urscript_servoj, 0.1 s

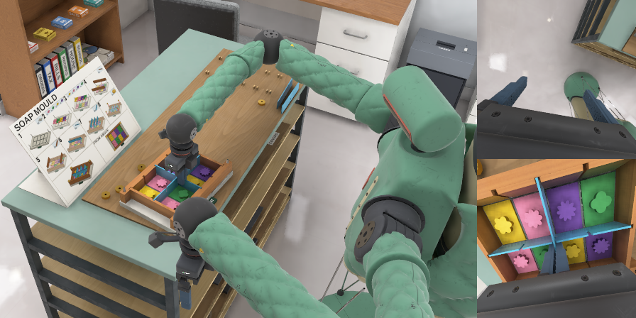R joints 96 25 -93 106 -86 87 -86, 700 52 65, 1 0 -100, -22 -97 0, 2. L joints 24 116 -8 128 119 -88 31, 467 509 263, 0 0 -100, 0 -100 0, 110. Torso joints 515. Base. Camera 202 1159 1289, 20 -70 -68, -95 -32 5
servoj([1.6757, 0.4366, -1.6296, 1.8523, -1.5039, 1.5269, -1.5043]) # right
rq_move(251) # right
servoj([0.4113, 2.0223, -0.1393, 2.2363, 2.0775, -1.5418, 0.5335]) # left
rq_move(0) # left
set_torso([0.515])
set_base([0.000, 0.000, 0.0000])

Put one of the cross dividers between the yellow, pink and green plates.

servoj([1.6720, 0.4373, -1.6317, 1.8545, -1.5079, 1.5239, -1.5030]) # right
rq_move(255) # right
set_base([0.000, 0.000, -0.0003])
